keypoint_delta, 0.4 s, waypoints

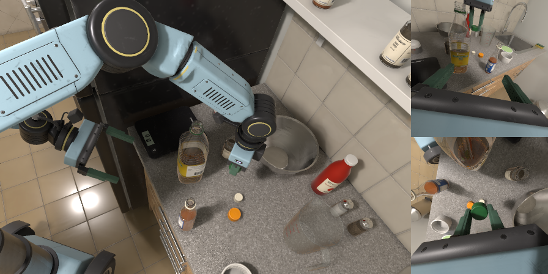R 162 627 345, 0 100 0, 40 0 91, 35. L -137 633 346, 93 34 -15, -16 0 -99, 110. Camera 817, 10 82 56, 99 -12 0

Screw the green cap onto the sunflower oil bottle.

R498424502540499508460499492 L500500500
